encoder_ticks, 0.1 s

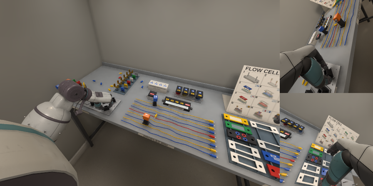R joints 77 54 -36 131 -128 100 -127, 629 -230 222, 0 0 -100, 100 0 0, 119, tips 21 -14 152, 30 130 154, 6 130 155. L joints 2 35 39 133 54 -79 -33, 461 509 39, 18 27 -94, -88 48 -3, 10, tips 21 -36 154, 24 -78 155, 9 -55 79. Torso joints 454. Base. Head 36 40. Camera 198 50 561, 62 45 -64, 59 -81 0
2919,2662,1638,3537,590,3183,607,119,21,-14,152,30,130,154,6,130,155,2072,2446,2489,3566,2665,1145,1673,10,21,-36,154,24,-78,155,9,-55,79,454,0,0,2048,2457,2504

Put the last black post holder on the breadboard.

2919,2662,1639,3537,590,3183,607,119,21,-14,152,30,130,154,6,130,155,2073,2446,2489,3565,2666,1146,1673,13,21,-34,154,23,-82,155,9,-55,80,454,0,0,2048,2457,2504
